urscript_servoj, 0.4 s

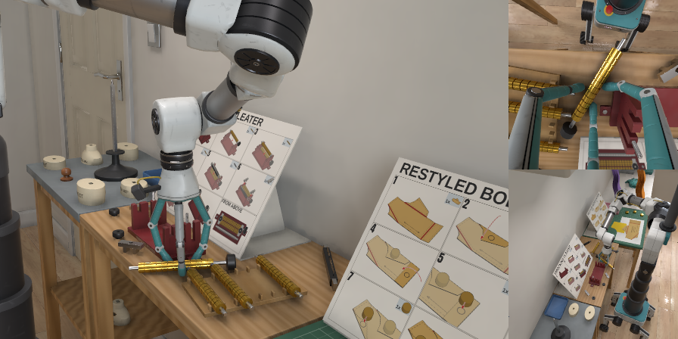R joints 78 36 -118 113 -118 62 -163, 342 -89 13, 5 2 -100, 34 94 4, 37, tips 0 -24 200, 22 13 200, -21 13 199. Torso joints 452. Camera 4 -1041 500, 44 85 -28, 89 -45 3
servoj([1.3665, 0.6271, -2.0508, 1.9759, -2.0580, 1.0830, -2.8424])
rq_move(201)
set_thumb([0.000, -0.024, 0.200])
set_index([0.022, 0.013, 0.200])
set_middle([-0.021, 0.013, 0.199])
set_torso([0.452])

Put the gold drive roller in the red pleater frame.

rq_move(255)
set_thumb([0.000, 0.003, 0.191])
set_index([-0.011, -0.007, 0.187])
set_middle([0.011, -0.006, 0.187])
